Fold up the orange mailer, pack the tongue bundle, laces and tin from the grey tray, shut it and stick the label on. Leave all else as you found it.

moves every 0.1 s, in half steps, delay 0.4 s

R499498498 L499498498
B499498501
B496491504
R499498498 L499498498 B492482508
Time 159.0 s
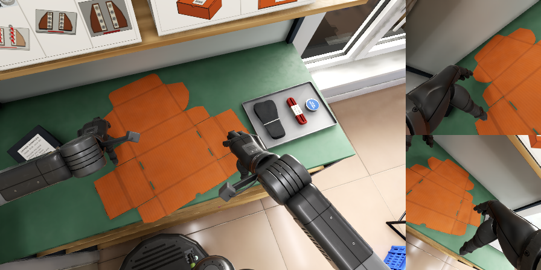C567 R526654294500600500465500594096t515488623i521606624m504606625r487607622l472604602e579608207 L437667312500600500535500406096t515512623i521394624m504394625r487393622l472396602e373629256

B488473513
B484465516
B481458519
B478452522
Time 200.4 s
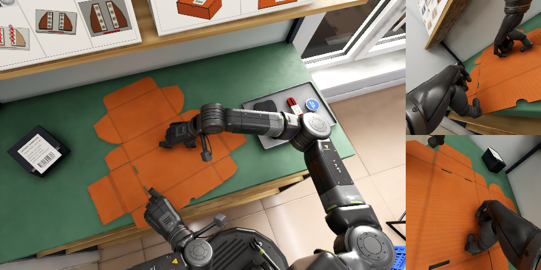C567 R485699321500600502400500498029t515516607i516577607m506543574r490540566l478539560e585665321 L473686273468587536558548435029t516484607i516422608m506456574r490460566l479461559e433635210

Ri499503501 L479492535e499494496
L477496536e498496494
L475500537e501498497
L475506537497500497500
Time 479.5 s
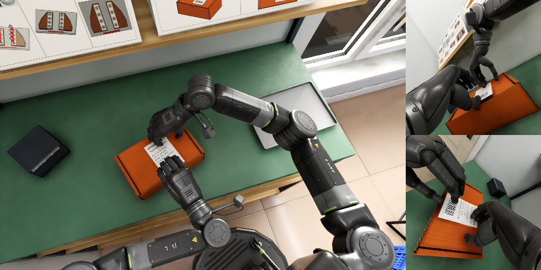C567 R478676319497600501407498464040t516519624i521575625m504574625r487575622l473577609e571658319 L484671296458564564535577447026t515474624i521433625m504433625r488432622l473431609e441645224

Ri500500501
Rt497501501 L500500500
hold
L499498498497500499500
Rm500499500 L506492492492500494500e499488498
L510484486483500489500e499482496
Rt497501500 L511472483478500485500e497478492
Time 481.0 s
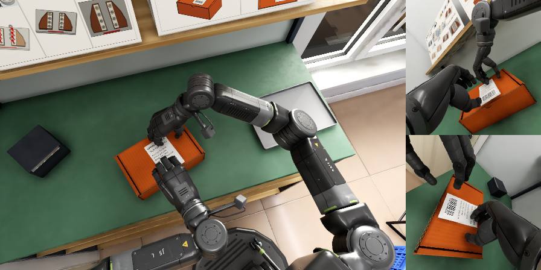C567 R478676320499600501407499464039t513520625i521574626m504574625r487575622l473577609e570657319 L483661290469581549543558431042t515481624i521425625m504424625r488424622l473421609e436638216

R509528490 L425492446489510493500
R503522497 L425494446489508493500
R503508497m500501500 L429496449490508495500
R510490488 L454498467492506496500
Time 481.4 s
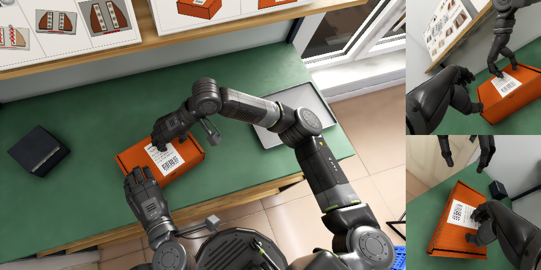C567 R482674313498600501407499464039t514520624i521574625m504574625r487575622l473577609e575657320 L468656278475586545540551424061t515491624i521415625m504415625r488414622l473412609e426638192

R519470476 L483498487
R526472467 L502498499500500500500
R529496462
R520522474
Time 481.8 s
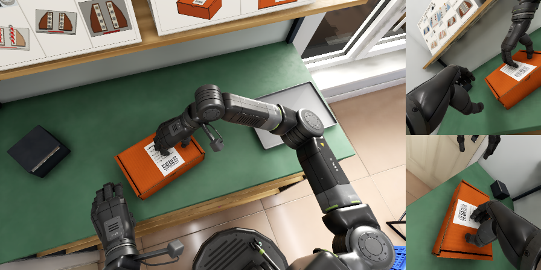C567 R483677311498600502407498464039t514519625i521574626m504574625r487575622l473577609e577659320 L453656267482590540536544418062t515492624i521415625m504415625r488414622l473412609e424640166

R509532488
R501524497
R502510499
hold
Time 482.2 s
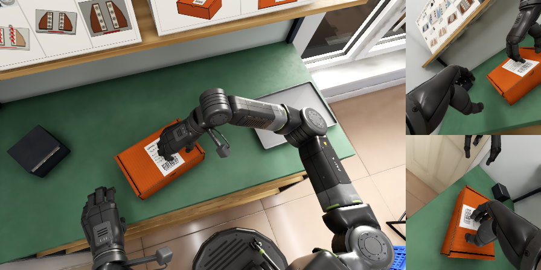C567 R488673305498600501407499464040t515519625i521574626m504574625r487575622l473577609e580659321 L450656266483591539536542417062t515492624i521415625m504415625r488414622l473412609e424641162

hold
Rt501501500
hold
Ri501501499 L504498501
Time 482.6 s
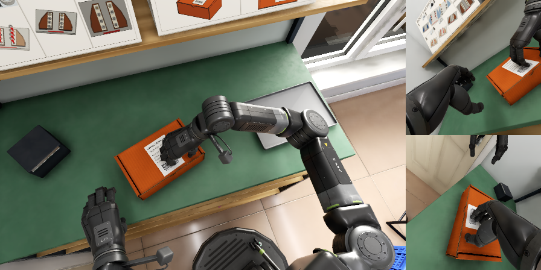C567 R488677304498600501407498464040t514519625i521574626m504574625r487575622l473577609e581661321 L450656265483591539536542417062t515492624i521415625m504415625r488414622l473412609e424641162

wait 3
R502512499
R502516499t502501499
hold
Ri499499501
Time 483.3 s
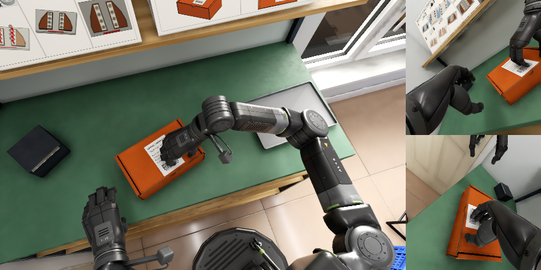C567 R488677304498600501407499464040t514519624i522575625m504574625r487575622l473577609e581661321 L451656266483591539536542417062t515492624i521415625m504415625r488414622l473412609e424641163

Rt502502500m500500501
hold
Rt502503501
R503506501
R503486501t502503501
R505462502500506500500t502496500i500507500m500507500r500506500l500506500e501474504
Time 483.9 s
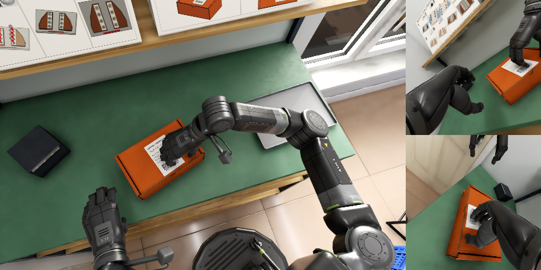C567 R488677304497600501407498464040t515518624i521574625m504574625r487575622l473577609e581661321 L451656266483591539536542417062t515492624i521415625m504415625r488414622l473412609e424641163

R510436503500518506500t500488500i500513500m500513500r500512500l500512500
R521428505499528509500t499483500i500516500m500516500r500515500l500515499
R534432511499532509500
R545444520499532509500
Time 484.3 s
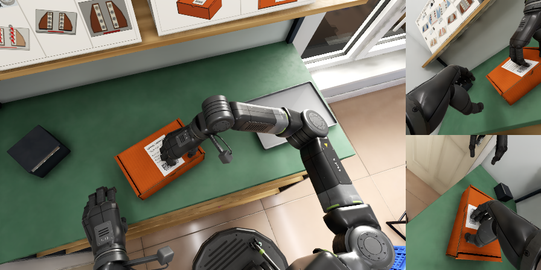C567 R488677304498600501407499463038t516520625i521574626m504574626r487575622l473577609e581661321 L451656266483591539536542417062t515492624i521415625m504415625r488414622l473412609e424641163

R554452525497532510500
R559462530497532510500
R562468531499532509500
R564476530499532509500
